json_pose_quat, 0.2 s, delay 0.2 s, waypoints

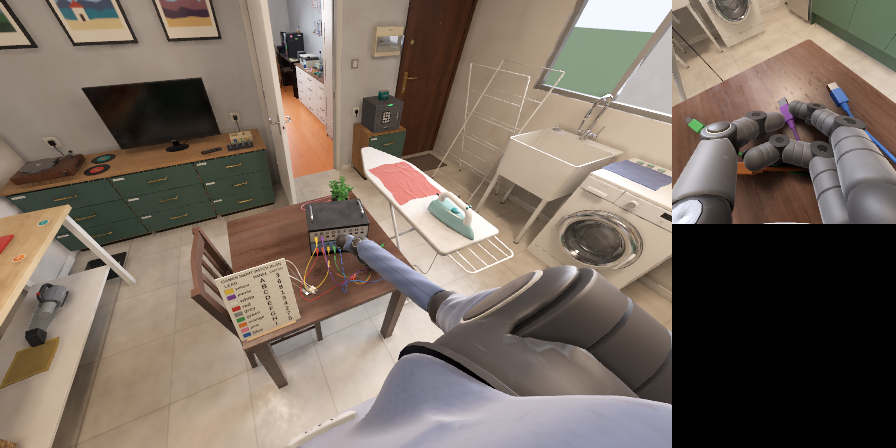R 612 -643 763, -41 -65 -64, -74 65 -18, 0, tips 0 -11 168, 15 15 177, -15 -25 119. Base. Camera 124 -51 1737, 61 -39 -69, -54 -84 0
{"arm": {"position": [0.612, -0.643, 0.763], "rotation": [0.344, 0.337, -0.841, 0.247], "gripper": 0.000, "thumb": [0.000, -0.011, 0.168], "index": [0.015, 0.015, 0.177], "middle": [-0.015, -0.025, 0.119]}, "base": [0.000, 0.000, 0.000]}

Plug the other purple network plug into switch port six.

{"arm": {"position": [0.610, -0.643, 0.758], "rotation": [0.342, 0.343, -0.840, 0.244], "thumb": [0.000, -0.011, 0.165], "index": [0.015, -0.001, 0.170]}}
